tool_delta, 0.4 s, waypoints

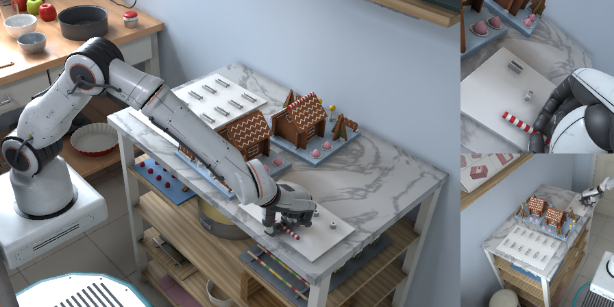R 145 1026 1023, 3 100 2, 75 -4 66, 0, tips 24 53 154, 26 78 156, 9 62 97, -14 57 86, -30 57 78. Base. Camera 1031, 1 61 79, 100 -1 0

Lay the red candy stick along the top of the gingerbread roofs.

R504503473499500502500t500503499i500497499m500501496r500501496l500502496
